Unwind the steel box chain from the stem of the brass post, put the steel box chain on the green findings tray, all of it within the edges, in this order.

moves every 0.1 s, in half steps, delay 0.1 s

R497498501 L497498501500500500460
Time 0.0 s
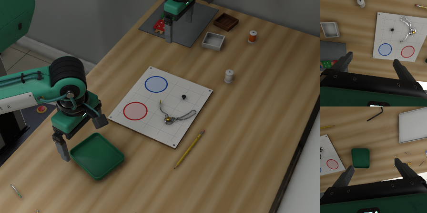C548 R456710407499600500445500416110e365667391 L518718522500600500445500416110e491677611

R494498495 L499500497500490500460
R489498486 L500502491500474500460
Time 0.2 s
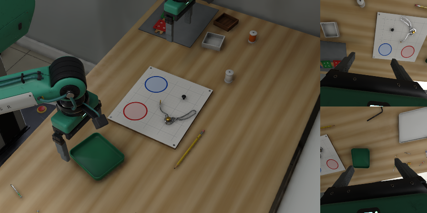C548 R456710406499600500445500416110e364667391 L518718522500600500448500415076e491677610

R478498470 L499508482500464500460
R468498455 L502516472500462500500
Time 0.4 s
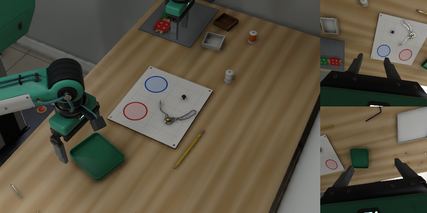C548 R454710403499600500445500416110e362667390 L518719520500600500459500409036e491677609

R456498438 L505522460501462498500
R450500427e453506483 L508528449501462498500
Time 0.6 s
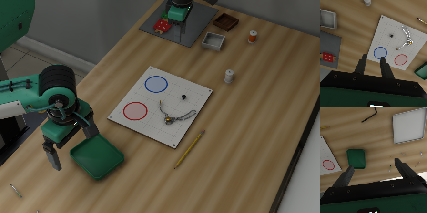C548 R450710397499600500445500416110e357668388 L519721516500600500473500404036e492678605

R448500426 L509534441500462500500
R455498435 L508536438500462500500
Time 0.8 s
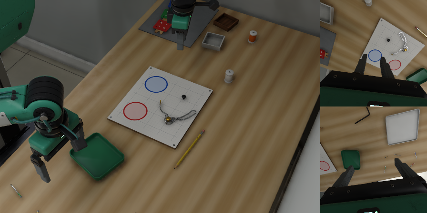C548 R444710388500600500445500416110e352669386 L520725509500600500488500401036e493679598

R465498451 L510536439498462499500e507508435
R478498470 L510538439498462499500
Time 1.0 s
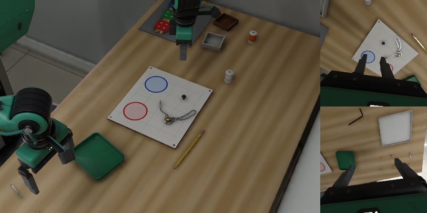C548 R440710382499600500445500416110e348670385 L522730502500600500502500400036e494680592

R489498486 L511536437498462499500
R495498496 L511538437501462498500
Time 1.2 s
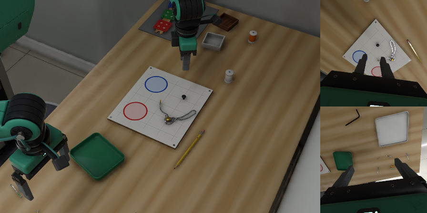C548 R439710381499600500445500416110e347670385 L523734495500600500517500401036e494681584

L510538439501462498500
L510540439498464499500
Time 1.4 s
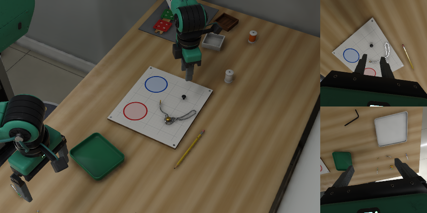C548 R439710380499600500445500416110e347670385 L524738488500600501532501405036e494683576

L510544445498464499500
L508546453499462497500
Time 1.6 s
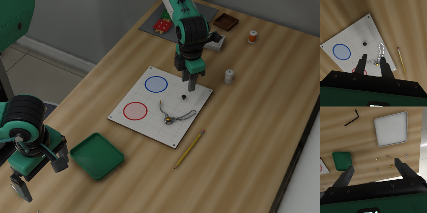C548 R439710380499600500445500416110e347670385 L526743481500600500544500410036e494686569

L506546468501464498500e490518454
L502540481500466500500
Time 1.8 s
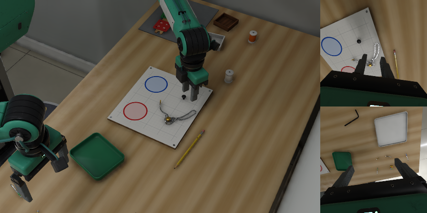C548 R439710380499600500445500416110e347670385 L526749477500600501557501418036e493688564

R497496503 L501530494498474499500
L501522498498484499500
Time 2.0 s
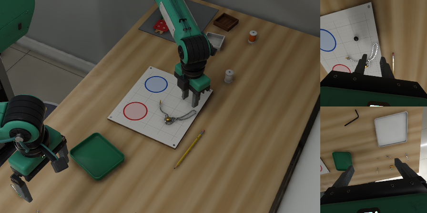C548 R439710380499600500445500416110e347670385 L527752476500600500565501424036e492690563

R498498504 L499510502
L497502501500498500500
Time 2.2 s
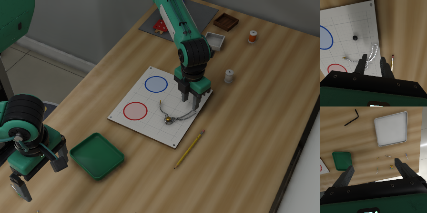C548 R439710380499600500445500416110e346670385 L527754476500600500567500426036e492690563

hold
hold
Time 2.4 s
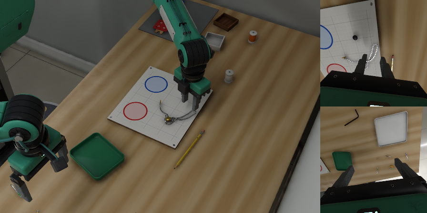C548 R439710380499600500445500416110e346670385 L527754476500600500568501426036e492691562

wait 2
L498496504
R498496504 L498496505
R498494505 L498496505
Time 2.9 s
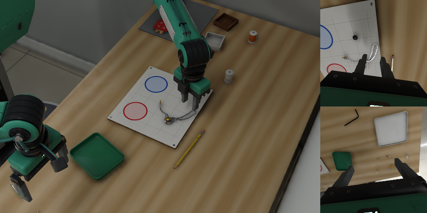C548 R439710380499600500445500416110e347670385 L527754476500600500568501426036e492690563

hold
hold
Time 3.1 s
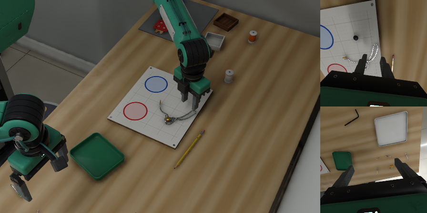C548 R439710381499600500445500416110e346670385 L526754476500600500568501426036e493690563

hold
L503510503500500500492
